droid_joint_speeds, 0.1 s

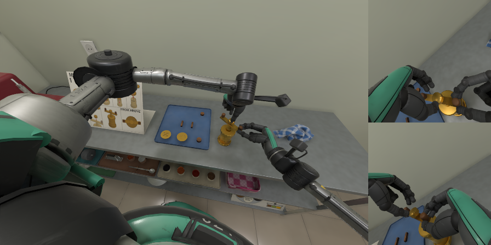R joints 21 55 -50 116 -15 -14 144, 477 -58 148, 24 92 -30, 97 -25 1, 11, tips 15 33 125, 24 58 125, 7 59 125, -10 43 55, -22 42 51. L joints 90 24 -94 102 48 -82 87, 505 -10 183, 0 -1 -100, -100 -7 0, 29, tips 15 -26 124, 24 -70 125, 6 -69 125, -10 -40 66, -21 -39 60. Torso joints 308. Base. Head 23 46. Camera 102 32 560, 59 27 -76, 39 -92 -2

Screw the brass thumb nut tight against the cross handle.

[0.03, 0.01, -0.02, 0.02, 0.02, -0.02, 0.00, 1.00, 0.000, 0.000, 0.000, 0.000, 0.000, 0.000, 0.000, 0.000, 0.000, 0.000, 0.000, 0.000, 0.000, 0.000, 0.000, -0.07, -0.62, 0.08, -0.66, 0.22, -1.05, 1.39, 0.84, 0.000, 0.040, 0.010, -0.001, -0.012, 0.006, 0.000, -0.018, 0.010, 0.002, 0.000, 0.014, -0.001, -0.002, 0.013, -0.006, 0.000, 0.000, 0.00, 0.00, 0.00]
